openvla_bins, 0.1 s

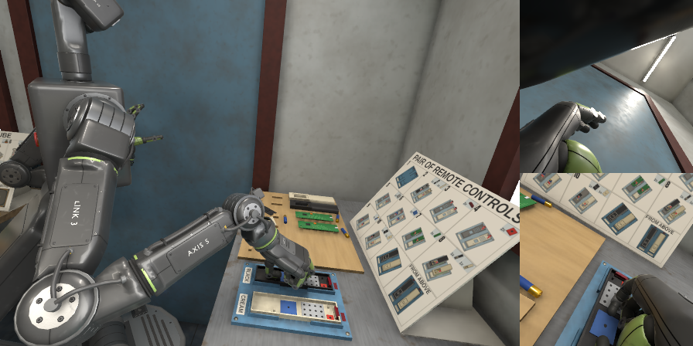R 63 244 607, -5 87 49, 99 9 -5, 15, tips 17 25 107, 17 67 109, 6 44 68, -10 41 60, -21 40 55. L -379 -174 921, 86 -50 13, 43 83 36, 96, tips 15 12 123, 21 -106 124, 4 -106 125, -13 -107 122, -28 -104 102. Base. Camera 435, 8 -94 -33

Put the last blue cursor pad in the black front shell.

128 128 128 128 128 128 35 128 127 129 128 130 129 128 128 128 128 128 128 128 128 128 128 128 128 128 128 128 255 128 128 128 128 128 128 128 128 128 128 128 128 128 128 128 128 128 128
